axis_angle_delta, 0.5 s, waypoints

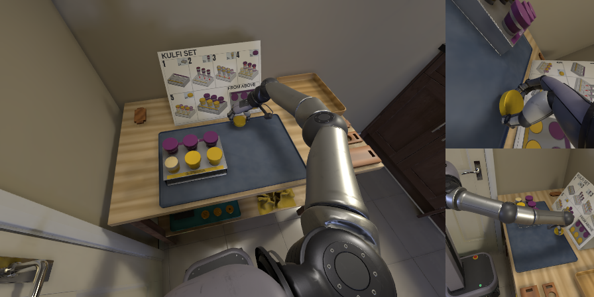R 616 -276 846, 13 -5 -99, 34 94 0, 48, tips 13 5 105, 20 66 106, 5 66 106, -9 35 50. Base. Head -19 55. Camera 120 -26 1424, 54 -19 -82, -33 -94 0

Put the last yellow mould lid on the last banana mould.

position: -4.3 9.0 7.6; rotation: 0.03 -0.03 -1.00 8.0; gripper: 3.4; thumb: 0.1 2.1 -0.2; index: -0.1 -1.1 -0.2; middle: 0.0 -1.1 -0.2; ring: 0.0 0.1 -0.2
base: 0.0 0.0 0.0
head: 0.1 -0.1
